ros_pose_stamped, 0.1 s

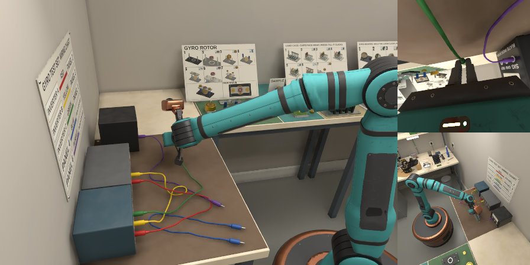R 682 -349 51, 21 -76 -62, 96 26 0, 11. Base. Camera 638 604 663, -4 -86 -51, -100 3 4
pose: {position: {x: 0.6819, y: -0.3495, z: 0.0514}, orientation: {x: 0.546, y: 0.716, z: -0.264, w: 0.346}}
gripper: {position: 0.0111}
base: {forward: 0.0000, left: 0.0000, turn_left: 0.000}

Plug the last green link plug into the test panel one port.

pose: {position: {x: 0.6885, y: -0.3393, z: 0.0781}, orientation: {x: 0.517, y: 0.738, z: -0.249, w: 0.354}}
gripper: {position: 0.0000}
base: {forward: 0.0002, left: 0.0000, turn_left: 0.000}
